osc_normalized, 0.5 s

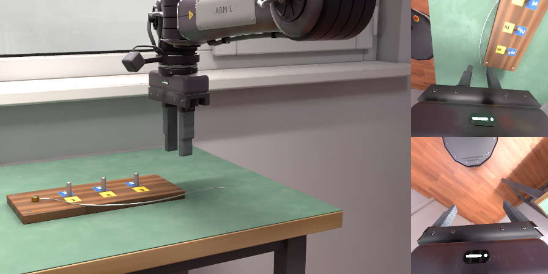R 371 58 958, 0 0 -100, 0 100 0, 110. L 409 579 919, 0 0 -100, 61 79 0, 33. Camera -555 250 1154, 94 27 -21, 28 -96 0

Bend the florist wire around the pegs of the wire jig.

[0.000, 0.000, 0.000, 0.000, 0.000, 0.000, -1.00, 0.108, -0.065, -0.141, -0.002, 0.002, 0.027, 0.50]
